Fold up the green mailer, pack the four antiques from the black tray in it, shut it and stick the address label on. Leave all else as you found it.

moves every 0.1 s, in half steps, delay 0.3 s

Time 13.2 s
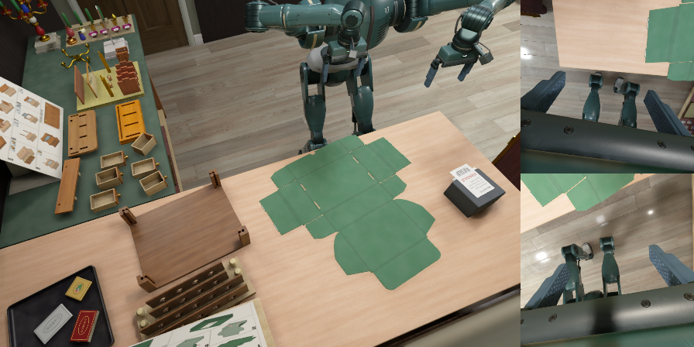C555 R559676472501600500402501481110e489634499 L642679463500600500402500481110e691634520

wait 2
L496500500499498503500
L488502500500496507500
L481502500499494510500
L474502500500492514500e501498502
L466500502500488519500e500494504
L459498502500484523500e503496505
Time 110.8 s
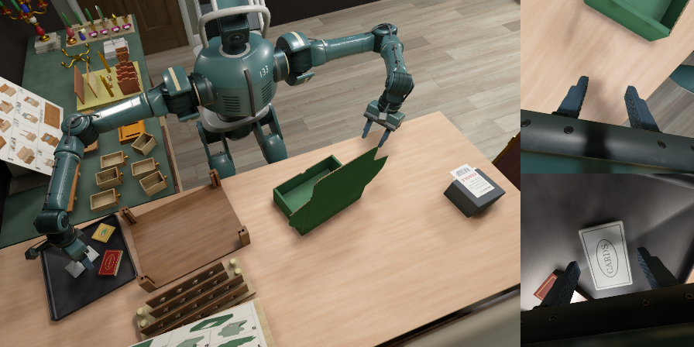C555 R342737337490598486419500558080e348673419 L582708426483597483428500569052e600665510

R500500500500500500471
hold
hold
hold
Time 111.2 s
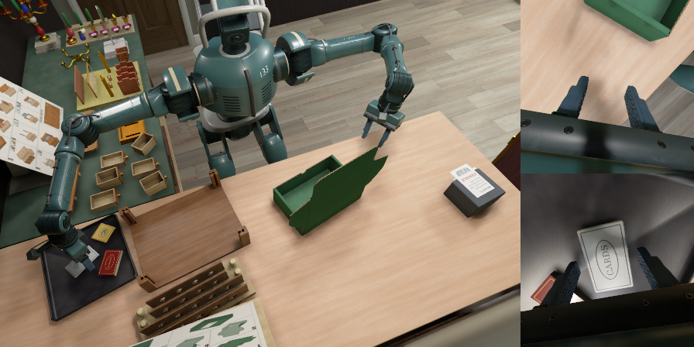C555 R342737337490598486419500558077e348673419 L582708426483597483428500569052e600665510

hold
hold
hold
hold
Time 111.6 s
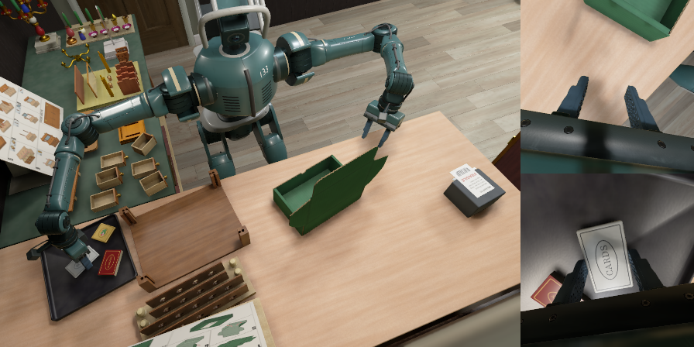C555 R342738337490598486419500558057e348673419 L582708426483597483428500569052e600665510

R519454504500490500500
R542412511500480500500
R571398519500470500500
R591416525502460499500
R611448530502450499500
R625478533502444499500
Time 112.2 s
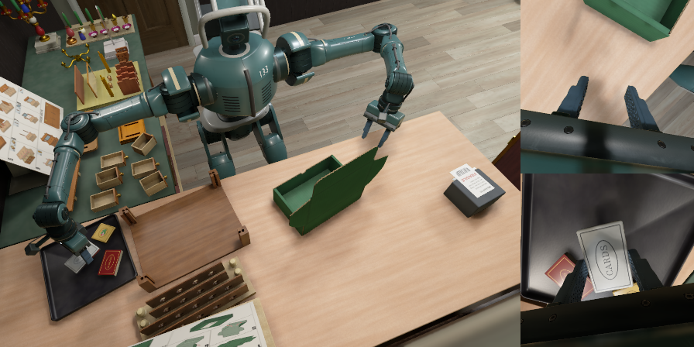C555 R350724339491598484412500548057e347673422 L582708426483597483428500569052e600665510

R631494536502442499500
R633496535501442497500
R633496535501442497500
R634496536502442499500
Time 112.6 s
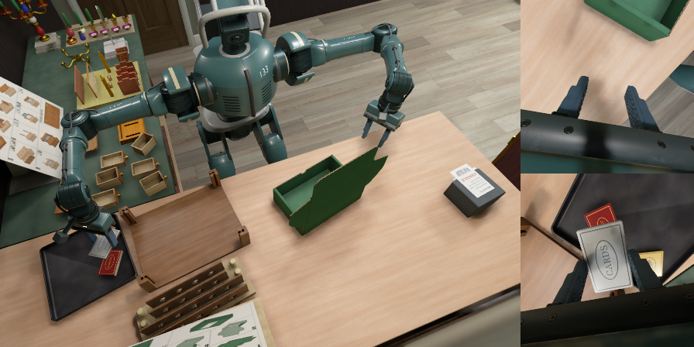C555 R375717345497598483401499511057e347673423 L582708426483597483428500569052e600665510

R634496536502440499500
R633494535500442500500
R631496536500442500500e535476443 Le498500501
R631496536501442497500e543470437
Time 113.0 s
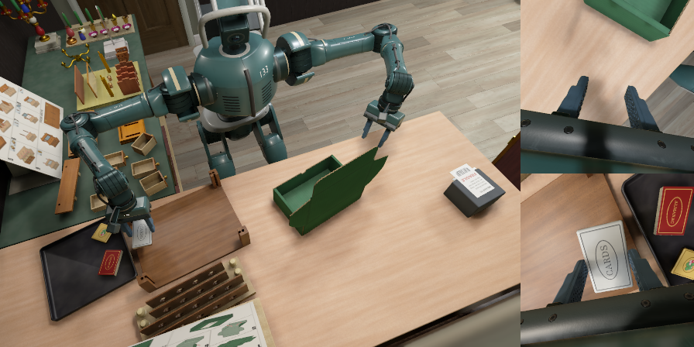C555 R399716351504599483403500475057e348671419 L582708426483597483428500569052e600665510

R629494537501442497500e553464434
R629496537502442499500
R631494536500442500500
R631494536502442499500
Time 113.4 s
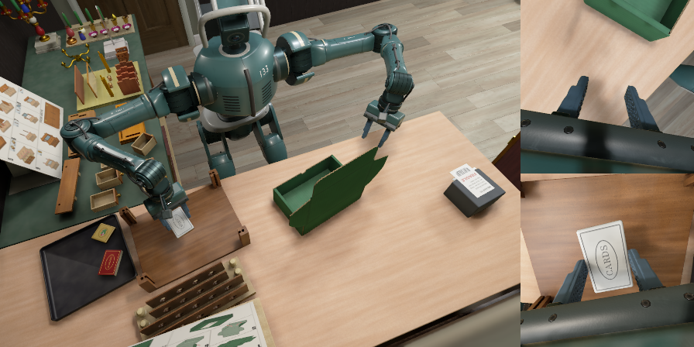C555 R430715360512598487426500433057e358665403 L582708426483597483428500569052e600666510

R629494537502442499500
R628494535501442497500e601476439
R627494536499442498500e608478446
R627494536499444498500e615484454
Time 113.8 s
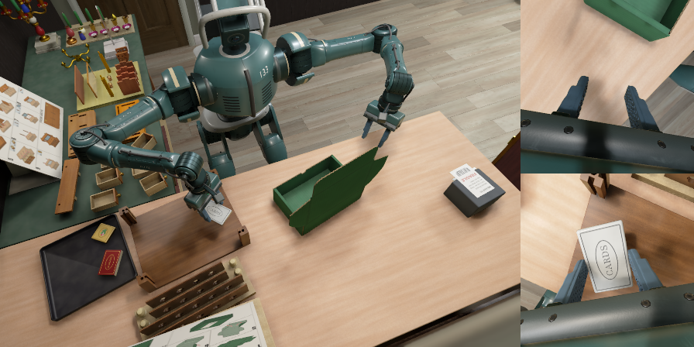C555 R454714366515599492455500411057e371661391 L582708426483597483428500569052e600666510

R628496538502444499500e620492462
R629496539501442497500e624498472
R626496543499442498500e626500482
R624498547499444498500e628502493
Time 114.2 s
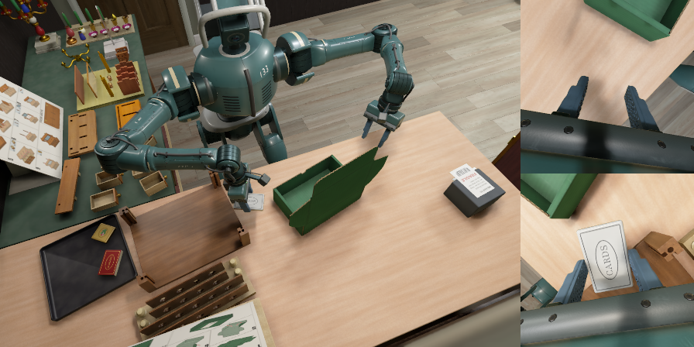C555 R484712375517599500500500400057e400656377 L582708426483597483428500569052e600666510

R622500548500444500500e628506504
R618502544502448499500e620508514
R584516532501466497500e587514514
R548532517
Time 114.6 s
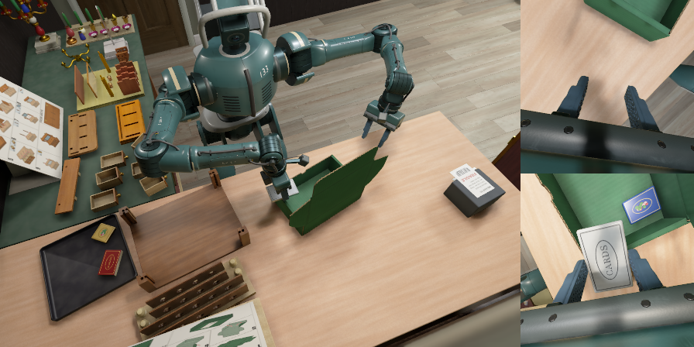C555 R511712384515599507541500409057e428656376 L582708426483597483428500569052e600666510

R518558505
R504576500
R500586500
R500582500
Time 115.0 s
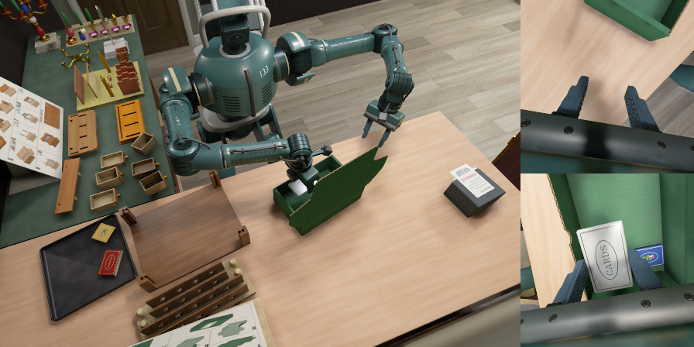C555 R523717389515598510555500416057e440659378 L582708426483597483428500569052e600666510

R499564498e507526500
R499540498e503512501
R500516500e503506501 Le499496503
R498506501500500500510
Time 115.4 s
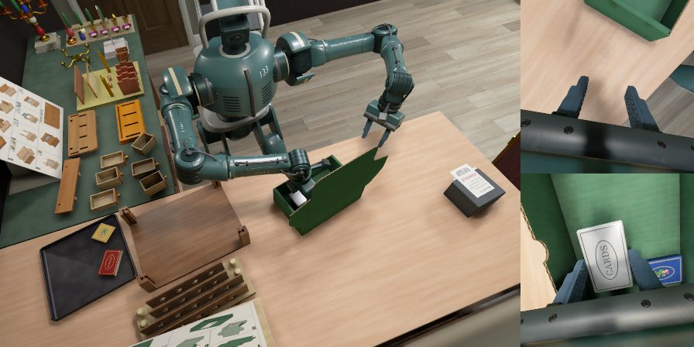C555 R523734389515598510554500416057e441668377 L582708426483597483428500569052e600666510

R498500501501500502506
hold
R500498500500500500500
hold
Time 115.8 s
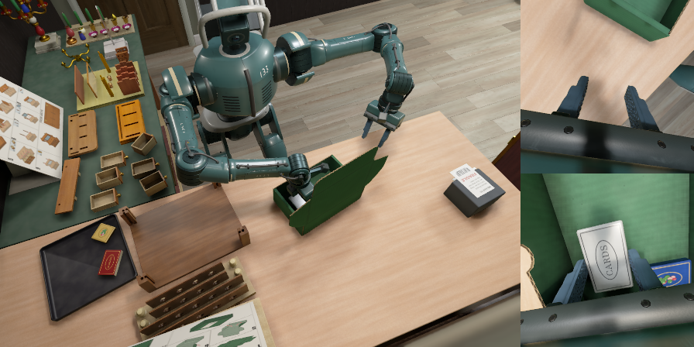C555 R523738389515598509554500416062e442670377 L582708426483597483428500569052e600665510

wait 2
R500498500
R500490500
R500456500
R500420500
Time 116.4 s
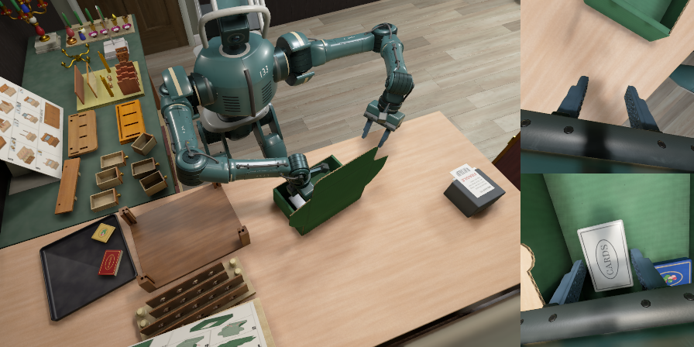C555 R523737389515598510554500416063e442670377 L582708426483597483428500569052e600665510

R501400497
R492404495500504500500e488446503
R456430478501518497500
R412458458504536495503
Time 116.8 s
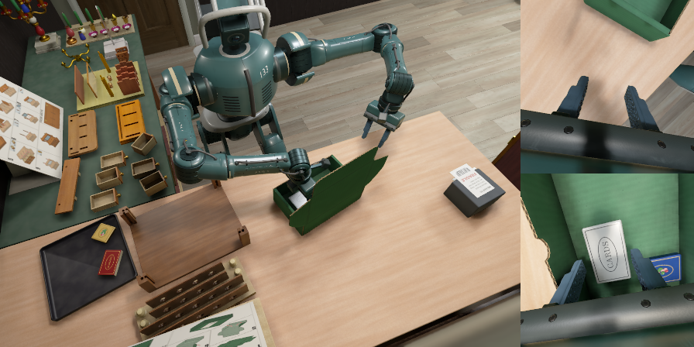C555 R523729389515598510554500416063e441666377 L582708426483597483428500569052e600665510

R386482447504546495500
R380494445502548499500e370492497
R380502448500548500500e375494508
R378504449501550502500e379498517
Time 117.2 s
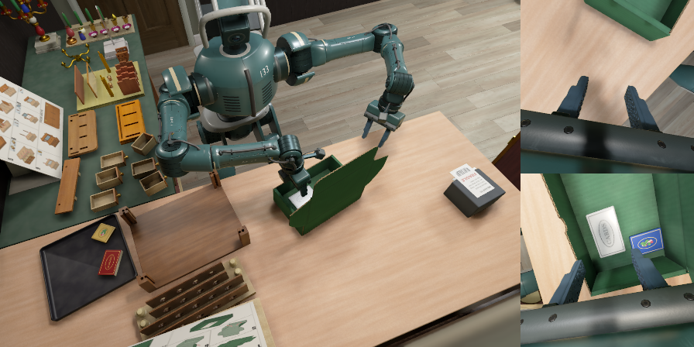C555 R511713383519598508539500408066e422658375 L582708426483597483428500569052e600665510

R377506455501550502500e382504527
R375504458499550503503
R375504463498550501500
R372506462500550500500
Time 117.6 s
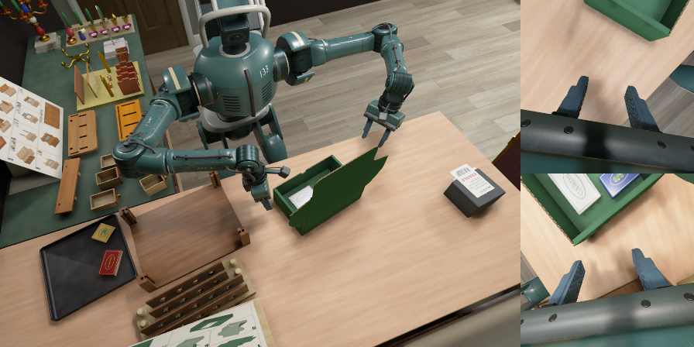C555 R486713373521598501504500400066e396657378 L582708426483597483428500569052e600665510

R374506461501550502500
R374504461501550502500e411514565
R375504463499550503500
R373504464499550503504
